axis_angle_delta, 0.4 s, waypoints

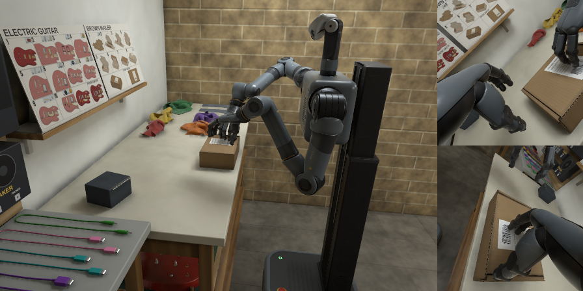R 435 -139 943, 0 -4 -100, 39 92 -4, 83, tips 17 -3 123, 28 97 125, 6 97 124, -17 97 121. L 452 82 1006, 26 -9 -96, -90 33 -27, 73, tips 17 -2 124, 28 -91 125, 6 -91 125, -17 -92 121. Base. Camera 292 1338 1465, 13 -92 -37, -99 -15 2

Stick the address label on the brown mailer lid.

right position: -1.3 0.1 -1.4; rotation: -0.06 0.62 0.79 0.7; gripper: 8.3; thumb: 0.0 -0.1 0.0; index: 0.0 0.0 0.0; middle: 0.0 -0.1 0.0; ring: 0.0 0.0 0.0
left position: 1.8 5.5 0.8; rotation: 0.28 0.77 -0.57 7.9; gripper: 7.3; thumb: 0.0 0.0 0.0; index: 0.0 0.0 0.0; middle: 0.0 0.0 0.0; ring: 0.0 0.0 0.0
base: 0.0 0.0 0.0
